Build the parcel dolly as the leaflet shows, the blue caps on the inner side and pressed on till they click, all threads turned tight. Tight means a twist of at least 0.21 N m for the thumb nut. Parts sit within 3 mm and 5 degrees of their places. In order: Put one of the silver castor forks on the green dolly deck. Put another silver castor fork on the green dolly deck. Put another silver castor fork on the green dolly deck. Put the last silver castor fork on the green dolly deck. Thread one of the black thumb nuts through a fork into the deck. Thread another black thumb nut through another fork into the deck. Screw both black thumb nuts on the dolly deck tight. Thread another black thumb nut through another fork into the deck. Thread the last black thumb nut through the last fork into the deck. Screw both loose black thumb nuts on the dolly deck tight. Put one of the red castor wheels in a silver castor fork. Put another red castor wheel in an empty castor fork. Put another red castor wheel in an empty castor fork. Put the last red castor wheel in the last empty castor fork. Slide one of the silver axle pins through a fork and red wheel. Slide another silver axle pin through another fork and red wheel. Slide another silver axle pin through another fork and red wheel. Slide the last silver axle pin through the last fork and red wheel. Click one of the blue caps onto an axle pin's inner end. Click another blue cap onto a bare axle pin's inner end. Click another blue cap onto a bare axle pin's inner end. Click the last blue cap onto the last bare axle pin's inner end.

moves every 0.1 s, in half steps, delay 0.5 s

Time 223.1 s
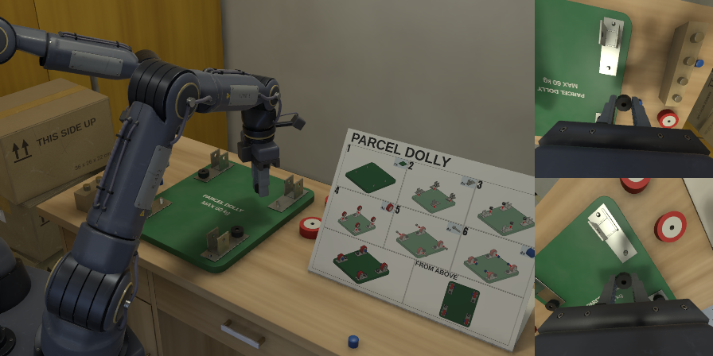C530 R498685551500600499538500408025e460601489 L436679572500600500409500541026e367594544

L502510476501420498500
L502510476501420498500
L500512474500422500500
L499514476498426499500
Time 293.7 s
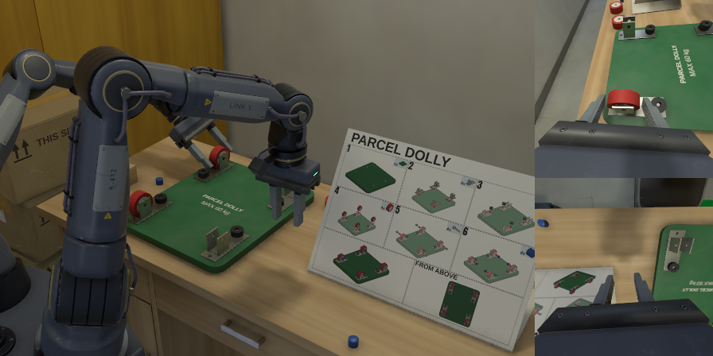C530 R507671502500600500415500553036e443586465 L469689599564569466440517422066e370623577

R495488573513504490500 L498454499
R505498599520506485500e486510543 L498446499
R518510612523508480500 L498448499
R534522612528508479500 L498462499
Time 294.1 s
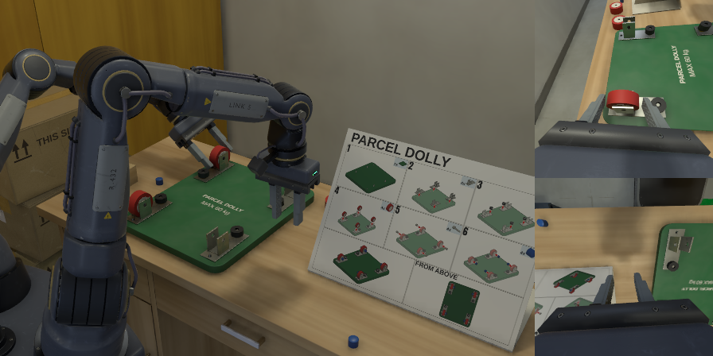C530 R507670504501600501416500554036e442586466 L469688599564568466440517422066e370623576

R546528612529508480500 L498474499
R559532602529508480500 L500488500
R569536596529508480500
R578542588528506481500e545542562
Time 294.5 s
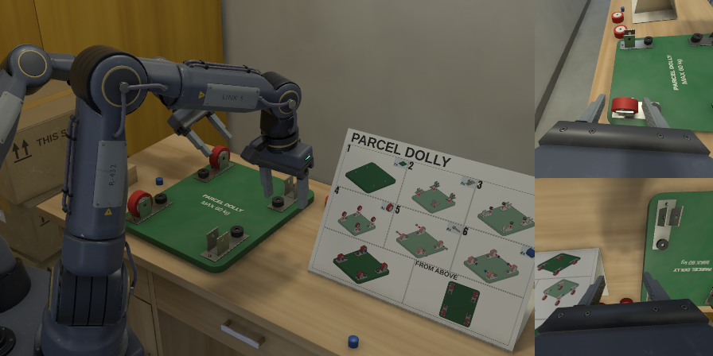C530 R508670522511599512418502557076e440588473 L469678599564569466440517422066e369619574

R581546578523506485500
R575548560517504488500
R563548546512502492500
R543536527
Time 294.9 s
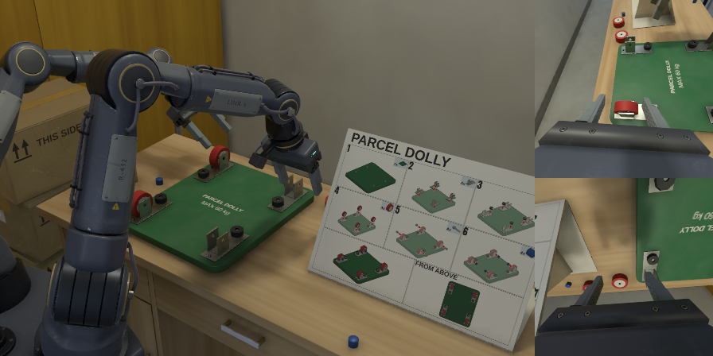C530 R520676544525592530422501562076e445593485 L469675599564569466440517422066e369618573

R524522514
R512510504
hold
hold
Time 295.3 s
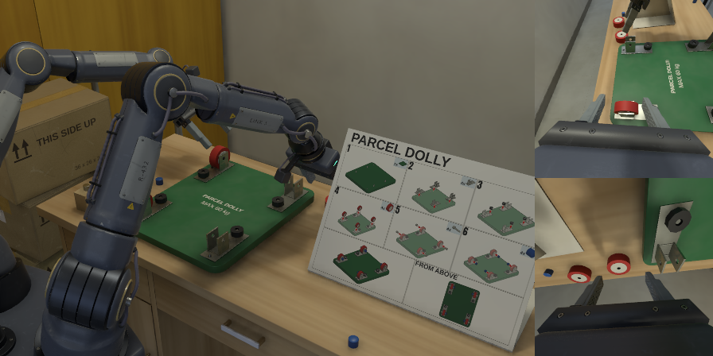C530 R535687558534585540424500565076e455603496 L469675599564569466440517422066e369618573

hold
hold
hold
hold
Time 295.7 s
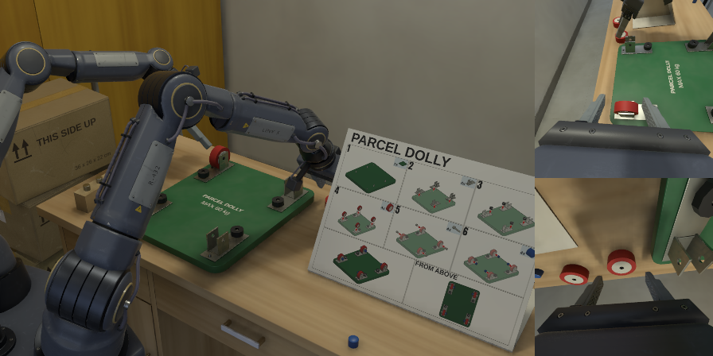C530 R538690560534585541424500565076e459606498 L469675599564569466440517422066e369618573

R500502500
R500506500
R500516500
R500526497
R500532497
R501530498
R501520498
R501512498
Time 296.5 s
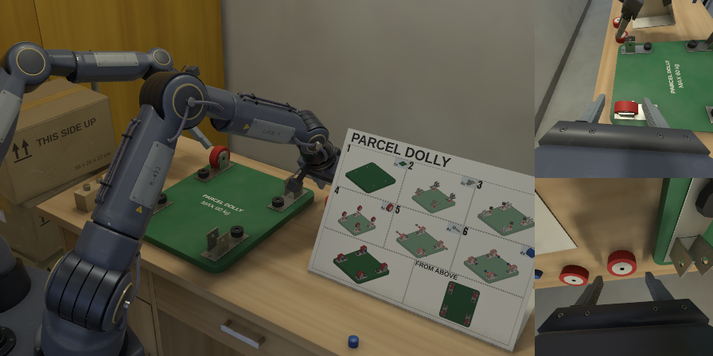C530 R538692560534585541424500565076e459607498 L469675599564569466440517422066e369618573

R500504497
hold
hold
R498498499500500500460
